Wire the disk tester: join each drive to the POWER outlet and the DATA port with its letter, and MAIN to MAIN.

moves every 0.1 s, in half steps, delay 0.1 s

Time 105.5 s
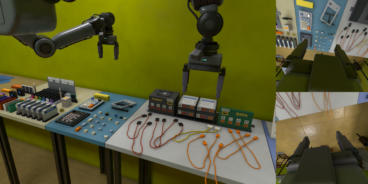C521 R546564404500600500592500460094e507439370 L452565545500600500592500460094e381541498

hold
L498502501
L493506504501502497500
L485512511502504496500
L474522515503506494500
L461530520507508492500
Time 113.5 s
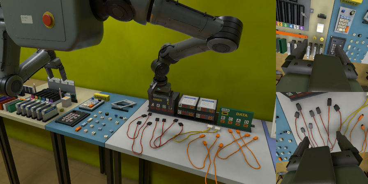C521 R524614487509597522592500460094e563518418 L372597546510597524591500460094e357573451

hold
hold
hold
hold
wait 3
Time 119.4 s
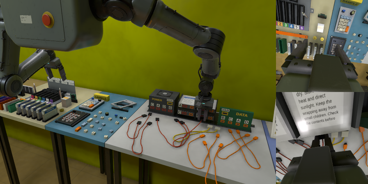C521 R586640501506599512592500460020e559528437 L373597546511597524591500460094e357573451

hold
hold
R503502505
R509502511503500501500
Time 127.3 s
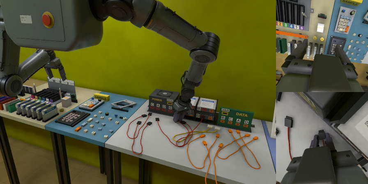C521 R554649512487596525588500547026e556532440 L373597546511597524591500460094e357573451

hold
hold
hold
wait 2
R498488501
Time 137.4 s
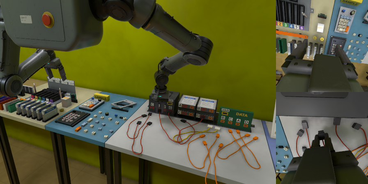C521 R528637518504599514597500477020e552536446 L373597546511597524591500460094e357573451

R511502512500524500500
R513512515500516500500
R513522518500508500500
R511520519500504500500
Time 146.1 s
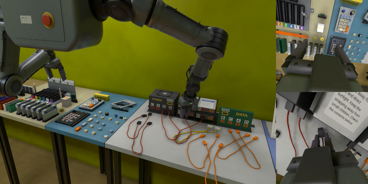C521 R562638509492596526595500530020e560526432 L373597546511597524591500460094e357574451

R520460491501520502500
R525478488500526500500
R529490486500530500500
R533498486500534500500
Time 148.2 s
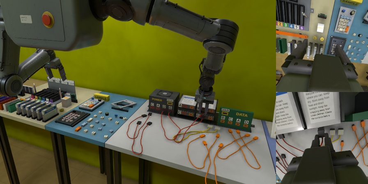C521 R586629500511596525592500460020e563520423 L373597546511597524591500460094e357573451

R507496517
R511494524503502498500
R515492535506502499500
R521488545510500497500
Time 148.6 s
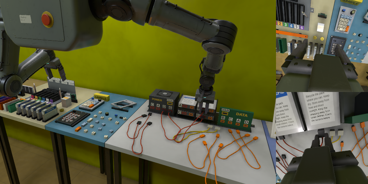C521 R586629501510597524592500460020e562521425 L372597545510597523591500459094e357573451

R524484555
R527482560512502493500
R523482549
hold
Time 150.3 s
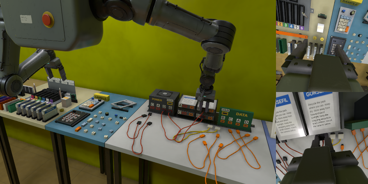C521 R588629505511596526592500460020e562521427 L373597546511597524591500460094e357573451

hold
R500500500
R498500497
R498500492
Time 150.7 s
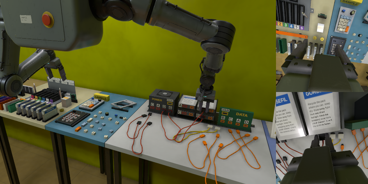C521 R588629505511596525592500460023e562521427 L373597546511597524591500460094e357573451

hold
hold
R498500501500500500477
hold
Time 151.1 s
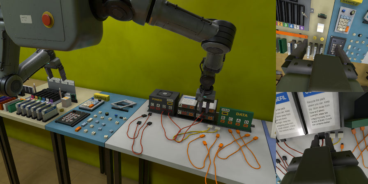C521 R588629504511596525592500460023e563521426 L373597546511597524591500460094e357573451

R500500500
hold
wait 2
R504498507502500499500
R506494515
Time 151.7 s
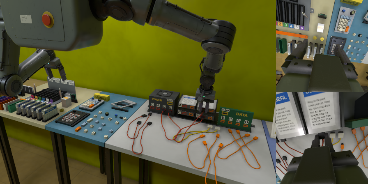C521 R587629504511596525592500460020e563521427 L373597546511597524591500460094e357573451

R512492525505500497500
R516488537
R520486544510502497500
R523484549513502495500
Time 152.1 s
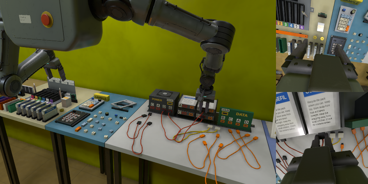C521 R587629504510596524592500460020e562521428 L372597545510597523591500459094e357573451

hold
R521484545510502494500
R512492525507502496500
R502498503505502497500
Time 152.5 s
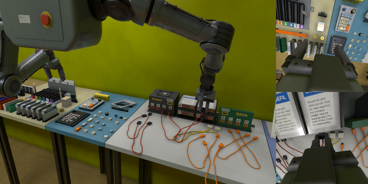C521 R587629504510597524592500460020e562521428 L372598544510597523591500459094e357573451

R500500500503500498500
hold
hold
R506496515
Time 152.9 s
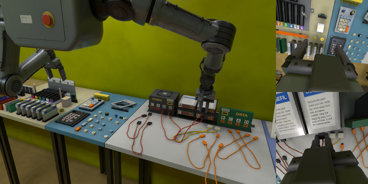C521 R587629504511596525592500460020e563521427 L373597546511597524592500460094e357573451

R510494522
R506496515
R502500503503502498510
R501500502503500498509
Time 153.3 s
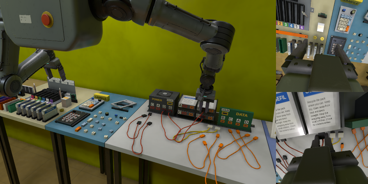C521 R587629504510597524592500460020e562521427 L372597545510597523591500460094e357573451

R501500502502500499500
hold
R500498500
R500490496
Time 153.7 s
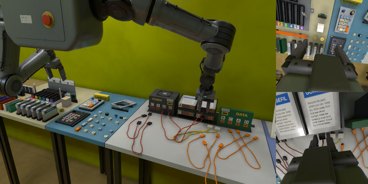C521 R588629505511596525592500460029e562521427 L373597546511597524591500460094e357573451

R501482490500500500506
R511480482498502501500
R522486474495506503500
R538492462491510505500
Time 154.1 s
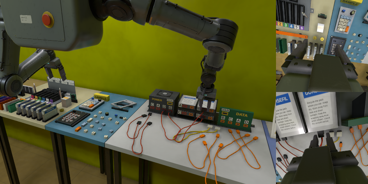C521 R588626502511596525591500459034e563519424 L373597546511597524591500460094e357573451

R552498454487510505500
R550510455489510504500
R542526465491508505500
R529544470493506504500
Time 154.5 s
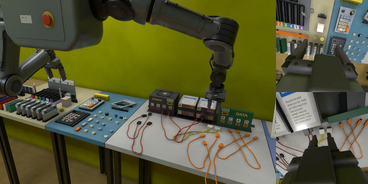C521 R598625493509598517588500452035e563519425 L373597546511597524591500460094e357573451

R520552482497504502500e491524533
R512544489497504502500
R507528496
R502514496499500498500
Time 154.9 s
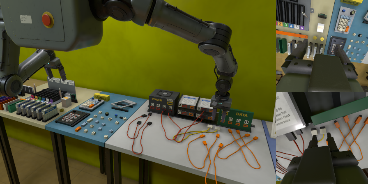C521 R603635489507599512586501449035e561524432 L373597546510597524591500460094e357573451

hold
hold
hold
hold
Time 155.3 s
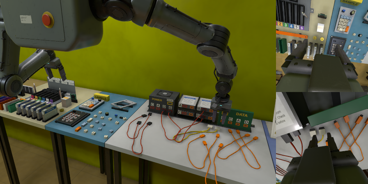C521 R604637488507599512586500449035e561525433 L373597546511597524591500460094e357573451

hold
R500512500500502500497
R502528499500504500500
R502544499500504500500
R500552500500504500500
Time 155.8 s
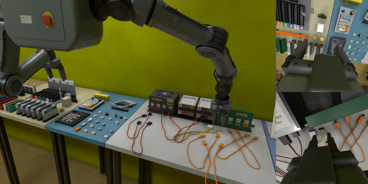C521 R604641488507599512585500448032e559529436 L373597546511597524591500460094e357573451

R500544500
R500528500
R502512499
hold
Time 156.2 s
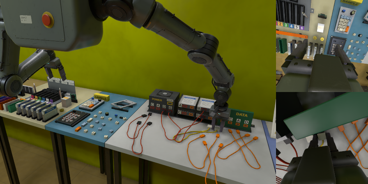C521 R604649488507599512584500446032e555533441 L373597546510597524591500460094e357573451

hold
R500500500500500500468
hold
hold
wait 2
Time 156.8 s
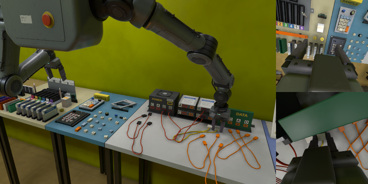C521 R604650488507599512584500446027e555534441 L373597546511597524591500460094e357573451

hold
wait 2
R501486502
R499470503
R497444502
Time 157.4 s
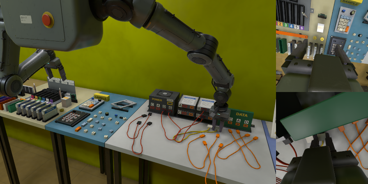C521 R604649488507599512584500446025e556533441 L373597546510597524591500460094e357573451

R492424502
R487416505
R478424510500498500500
R463446519500496500500e513466474
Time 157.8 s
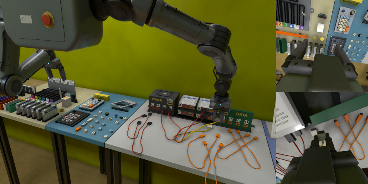C521 R602633489508599512584500446025e562523430 L373597546511597524591500460094e357573451

R445468529501496502500e507480489
R425486538499494503500e501494502
R410496544498494501500
R404502545500494500500
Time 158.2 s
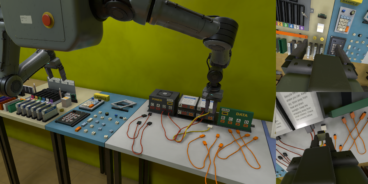C521 R588625496507599512587500450025e563519427 L373597546511597524591500460094e357573451

R404502545500492500500
R406502544500492500500
R405500547501494502500
R405500547499494503500e489516541
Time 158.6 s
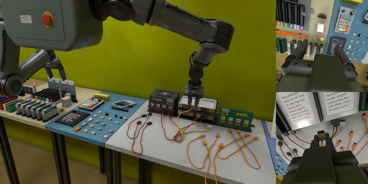C521 R569625505507599512589499454025e562522431 L373597546510597524591500460094e357573451

R407500543498494501500
R417500540500494500500
R428504534500494500500
R449516527
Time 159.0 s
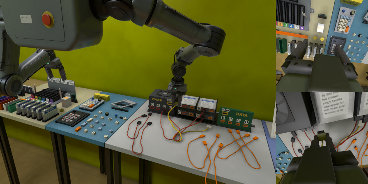C521 R549625515506599512591500458025e559526440 L373597546510597524591500460094e357573451

R466526522
R485522518
R497512515
R501506511
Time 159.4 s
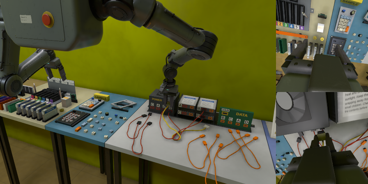C521 R541629520506599512592500460025e555530446 L373597546510597524591500460094e357573451

hold
hold
hold
hold
R503500505
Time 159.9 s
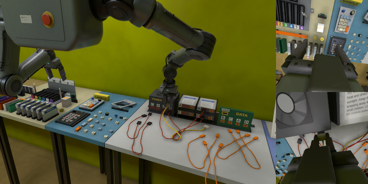C521 R541630521506599513592500460025e555531447 L373597546511597524591500460094e357573451

R507498512502500499500
R508496518
R508496523502500499500
R512492530506500499500
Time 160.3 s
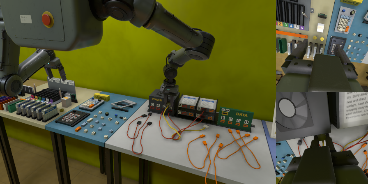C521 R542630523506599512592500460025e554531449 L373597545511597523591500460094e357573451

R517488541510500497500
R521486550
R521482548510502497500
R523482549
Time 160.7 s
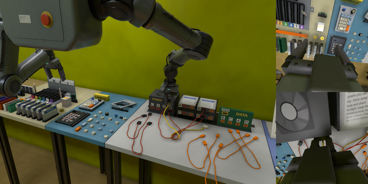C521 R542630524505599512592500460025e553531451 L372598544510597523591500459094e357573451

R521484545
R510492522507502496500e506494494
R501498497503502498500
R498500492
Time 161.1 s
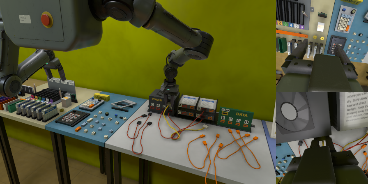C521 R542630525506599512592500460025e554531451 L372597545510597523591500460094e357573451

R496500493
R497500495498500501500
hold
hold
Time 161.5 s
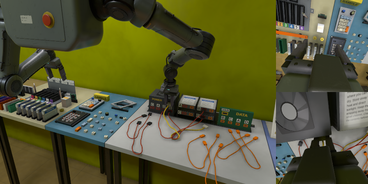C521 R542630524506599513592500460025e554531449 L373597546511597524591500460094e357573451

R503496510
R508492518
R505494513
R502498503503500498510
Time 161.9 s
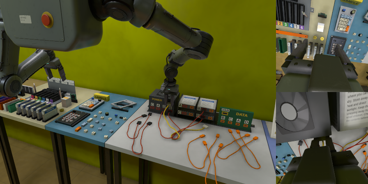C521 R542630524505599511592500460025e554531451 L372597545510597523591500460094e357573451

R500498500
hold
hold
hold
